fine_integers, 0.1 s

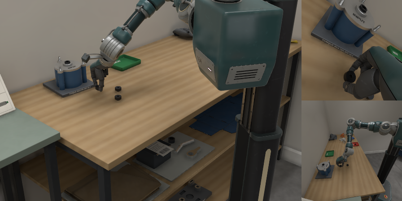R 336 -522 44, 0 0 -100, 32 -95 0, 11, tips 15 29 124, 15 66 125, 6 45 62, -10 42 57, -22 41 51. Base. Camera 514 959 731, -23 -86 -45, -97 26 1
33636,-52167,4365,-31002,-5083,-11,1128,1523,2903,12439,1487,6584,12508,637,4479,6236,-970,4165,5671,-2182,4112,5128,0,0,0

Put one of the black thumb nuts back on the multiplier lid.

34766,-53699,9104,-31007,-5093,-25,0,1625,4281,12052,1700,5204,12107,637,4488,6214,-1024,4222,5617,-2165,4162,5072,6,-1,5
